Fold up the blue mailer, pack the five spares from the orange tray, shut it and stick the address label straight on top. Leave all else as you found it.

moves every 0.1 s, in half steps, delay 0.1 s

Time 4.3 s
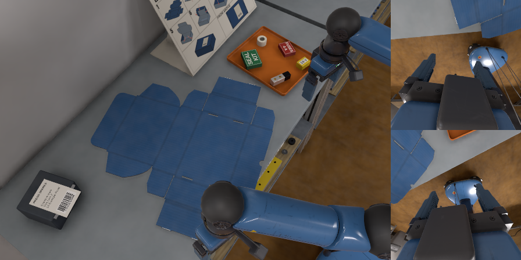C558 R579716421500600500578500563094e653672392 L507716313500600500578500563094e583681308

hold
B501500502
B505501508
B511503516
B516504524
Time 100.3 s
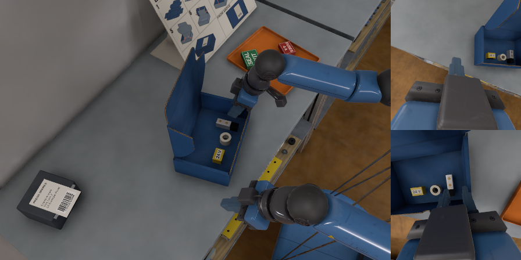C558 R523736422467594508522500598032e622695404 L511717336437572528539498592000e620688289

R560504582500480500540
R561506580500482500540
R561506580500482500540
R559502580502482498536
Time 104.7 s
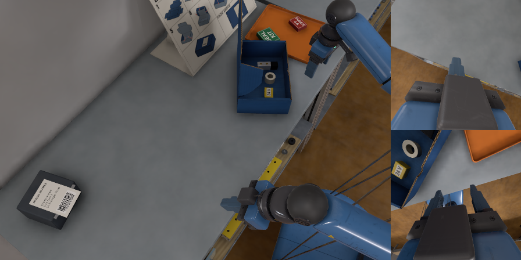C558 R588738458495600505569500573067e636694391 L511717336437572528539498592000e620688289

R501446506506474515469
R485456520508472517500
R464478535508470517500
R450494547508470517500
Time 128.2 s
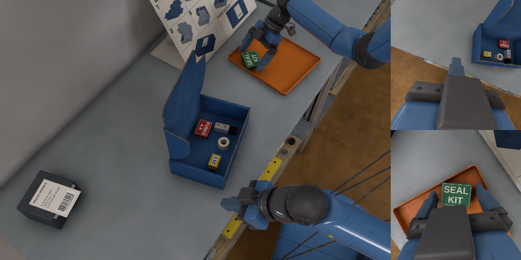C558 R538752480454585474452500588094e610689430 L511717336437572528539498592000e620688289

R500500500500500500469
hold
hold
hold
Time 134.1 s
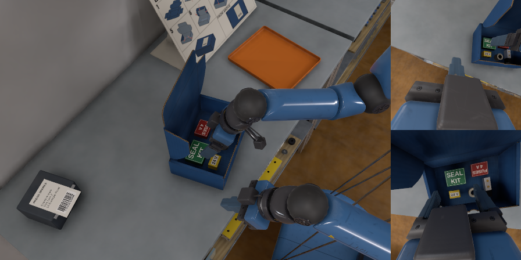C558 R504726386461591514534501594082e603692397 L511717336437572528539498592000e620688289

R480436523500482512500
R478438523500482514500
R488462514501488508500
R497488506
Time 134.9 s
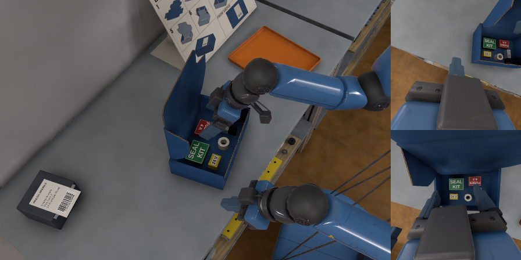C558 R501712391451587508520503598082e603692398 L511717336437572528539498592000e620688289

R500500500 B489499475
B482498459
B476498447
B472497439
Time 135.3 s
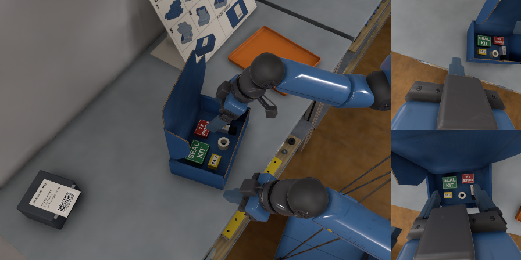C558 R513712403452587513532503595082e616692399 L517717347441573535550498587000e621688288

R504496499500500502500 B471497436
B473498439
B477499446
B483499458
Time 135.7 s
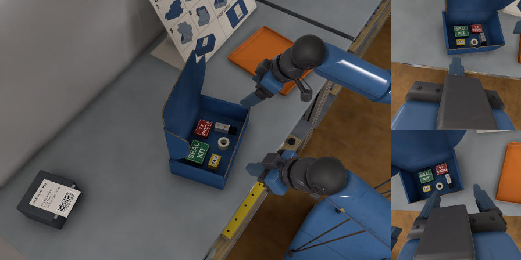C558 R536712418454586521547503588082e638692396 L530716362447572545564499577000e622688286

B490499474
hold
hold
hold
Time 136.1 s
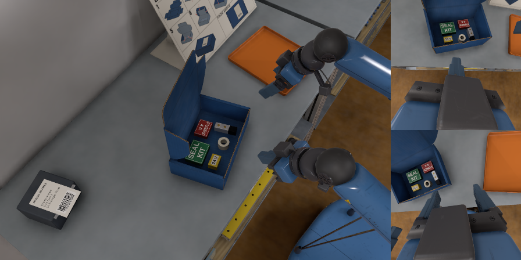C558 R544712422456586524552503585082e643692394 L535717367450572548568498573000e621688286

hold
hold
hold
hold
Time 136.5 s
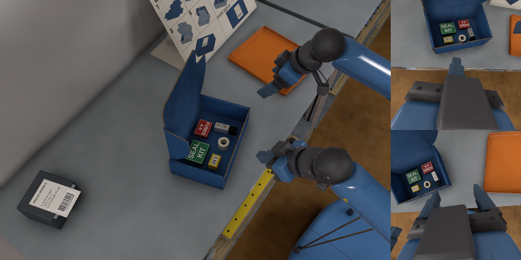C558 R544712423456586524553503585082e643692394 L534717367451572548568498573000e621688286

hold
hold
R500502500 L500502500
R500512500e500512500 L500512500e500512500
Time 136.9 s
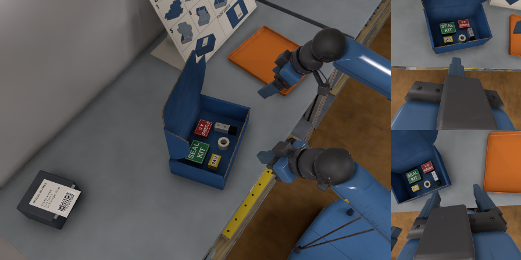C558 R544712423456586524552503585082e643692394 L534717367451572548568498573000e621688286

R500526500e500528500 L500526500e500530500
R500540500e500540500 L500540500e500540500
R500550500e504542499 L500550500e502540498
R500548500e504540499 L500548500e502538498
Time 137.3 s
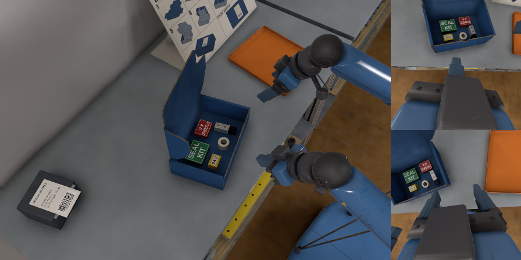C558 R544719422456586524552503585082e643699394 L534724367451572548568498573000e622696285

R500540500e500538500 L500540500e500538500
R500536500e500538500 L500536500e500538500
R500536500e500538500 L500536500e500538500
R500528500e498538500 L500530500e500538500
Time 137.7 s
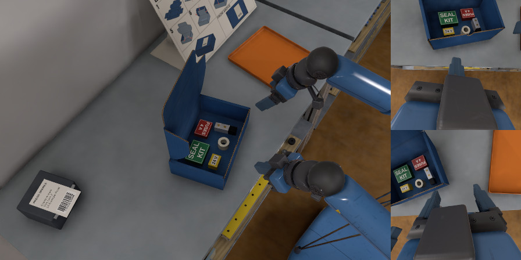C558 R544729423456586524552503585082e643708394 L534734367451572548568498573000e622704286

R500514500e496528501 L500514500e498530502
hold
hold
hold
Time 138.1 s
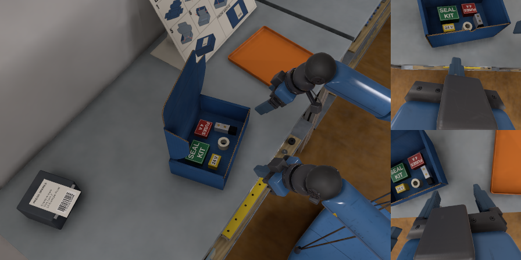C558 R544732423456586524552503585082e643711394 L534736367451572548568498573000e621708286

hold
R491494509503490509460 L472492496497488495536
R481486519504478517460 L442480493492478489500
R473482528505474519460 L428476493490474486500
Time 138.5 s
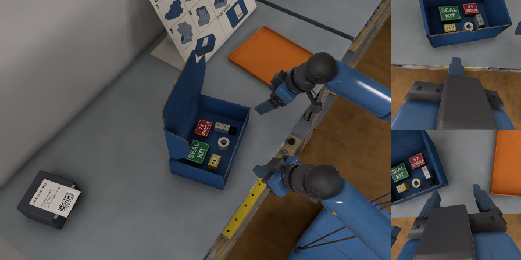C558 R543731424451584523547504588082e644712395 L530735366450575544564498577000e616711292

R470480536505474519500 L424476495490474486500
R468478538505474519460 L424474495490474486500
R466476535505474521460 L428478493490474488500
R466474535505474521460 L432498498490474488500
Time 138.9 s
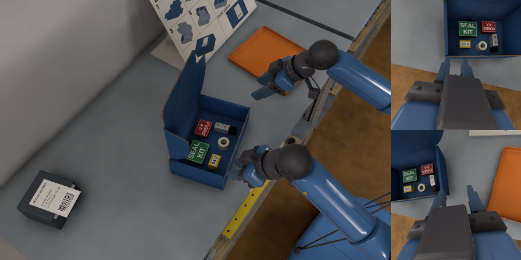C558 R536726431435575514528506596041e644711399 L513730365451582528547498588036e599715307

R468474538505474519466 L437514503492478489500
R466474539505474519500 L463512503495488495500
R462476537505474519500 L490502500498496500500
R458476536505474521500
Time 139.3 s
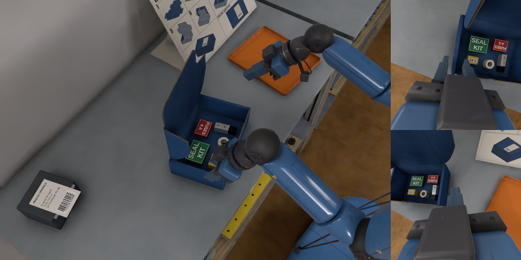C558 R528721440423564502507505600000e639709405 L503731365453587517535500594036e589715314

R452476537505476521500 L502498498
R440480537505476519500
R434486537504478515500
R456492524503488509500
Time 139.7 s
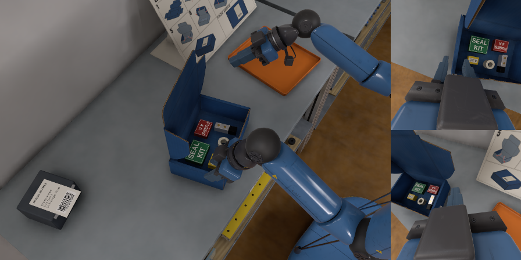C558 R514716449415551487485501599000e629702415 L503731365453586517535500594036e590715314

hold
hold
L502498498
hold
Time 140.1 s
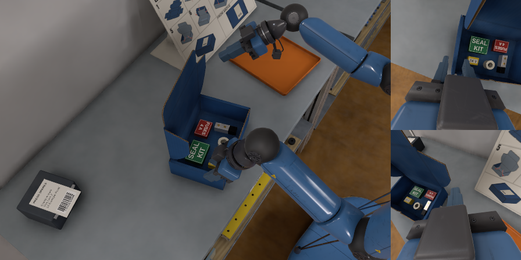C558 R512715450415550486484500599000e628701416 L503731365453586517535500594036e590715314

hold
R498502500
R498502500
hold
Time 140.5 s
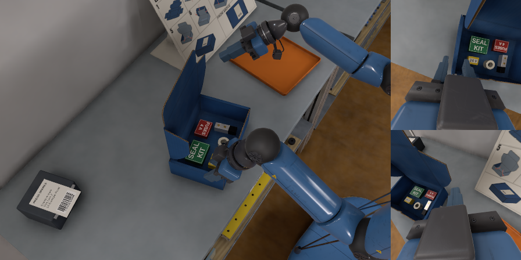C558 R512716450415550486484500599000e628701416 L503731365453587517535500594036e590715314

hold
L489524504
L476548509
L472556510
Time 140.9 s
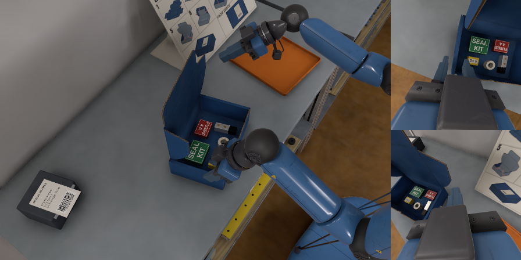C558 R512715450415550486484500599000e628701416 L501735366453587517535500594036e589715314

L474552510
L481542507
L489530504
L491524503
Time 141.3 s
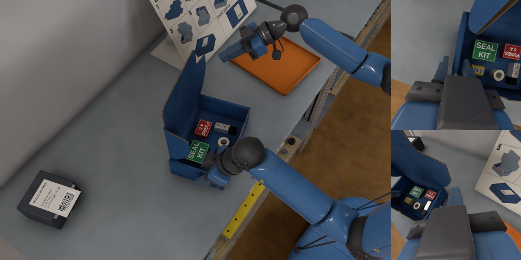C558 R512716450415550486484500599000e628701416 L496746368453587517535500594036e588715315

L491524503500500500473
L496522501
R494500501 L500518500
R460498508
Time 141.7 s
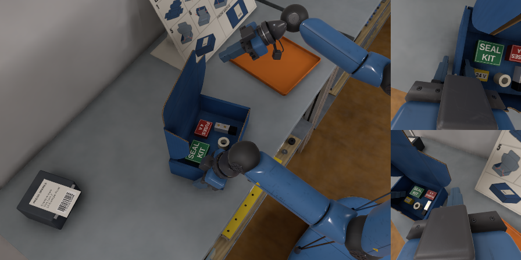C558 R511716450415550486484500599000e627701416 L495751368453587517535500594033e588715315

R428494511 L500504500
R430494496 L498514500
R455496475 L498526500
R485498465500500500500 L498528500
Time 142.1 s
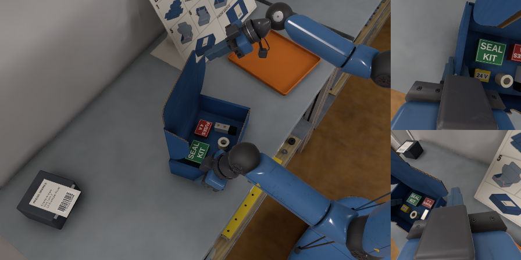C558 R498714449415550486483500599000e617694418 L495751368453586518535500594014e588714315

R507502467
R523506465498502500500
R531510456498504500500
R525512443500508502500
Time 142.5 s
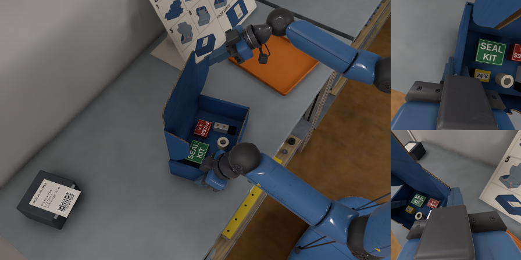C558 R503714443414549488486500599000e624700413 L495752368452586517534500594014e588714315

R516514434499512506500
R500516431499516510500
R485518435498520512500
R468516441498520512500
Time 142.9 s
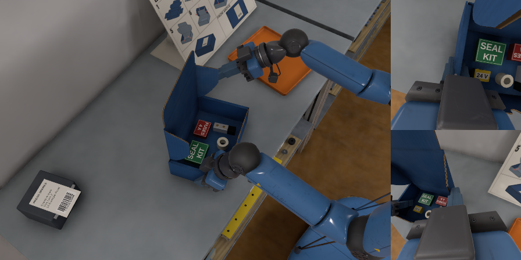C558 R506716428410543499499500600000e632707402 L495752368453586517534500594014e587714315

R455516447500520512500
R444514455500520510500
R440512467501518506500
R446506482499512504500
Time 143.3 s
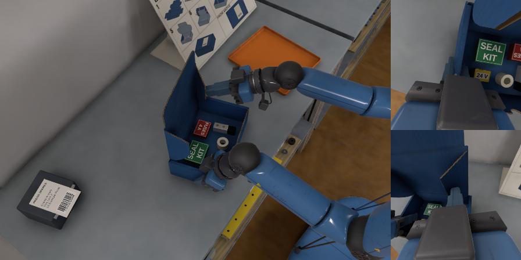C558 R497718419407536512513500599000e628705397 L495752368453586517534500594014e587714315

R457506491500508502500
R474504498
hold
hold
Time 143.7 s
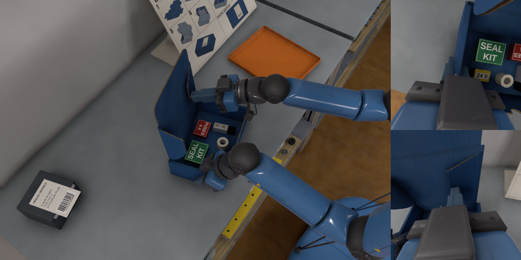C558 R490718417407534517518500598000e623703396 L495752368453586517534500594014e587714315

hold
hold
R491504503
R489506504
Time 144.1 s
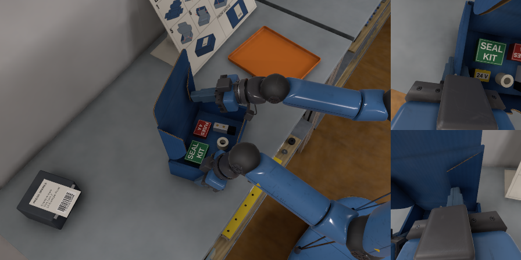C558 R490718417407534517518500598000e623703396 L495752368453586517534500594014e587714315

R491506505
hold
hold
R517494496513496494500 L500514500
R540482492526492490500 L500504498500500500517
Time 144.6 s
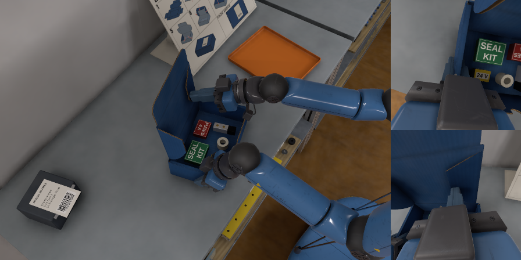C558 R492718417408535517516495599000e624704396 L495752368453587517534500594014e588715315

R546476489532488489500 L500502500
R543470486532488489540 L504494499
R529464482532488489540 L515460494
R515456480532488489540 L524424491
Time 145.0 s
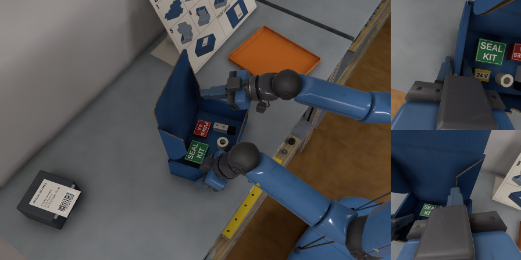C558 R500712415409538518508474596000e631707394 L496750368453587517534500594031e589715314

R506450477532488489540 L518412489502500498500
R500448476532488489540 L504422486507500495540
R495448479530488488537 L485454482516502488540
R493448481530490488500 L471486475525502482530
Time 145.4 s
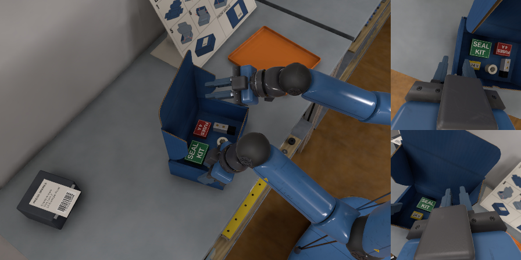C558 R501701410411542519496451587035e627705393 L498733365455587521534495594052e586714315

R491446482532490489500 L466500471529502480500
R490446486532488489500 L468504471529502482500
R490442488530488488500 L475516480522502485500
R487442494530488488500 L483530489514502490500
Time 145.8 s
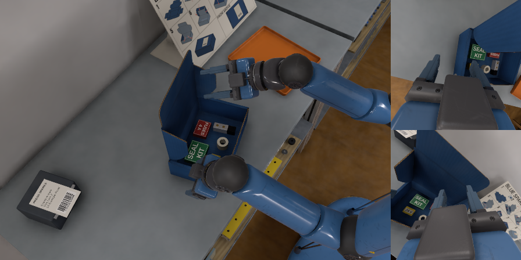C558 R499687406413545522482430569050e619701391 L490734358470586541533469589075e580714314

R480448499530488488500 L490528497
R475454504532490489500 L498518500
R469460507532490489500 L500514500
R462468508530488488500 L500516500
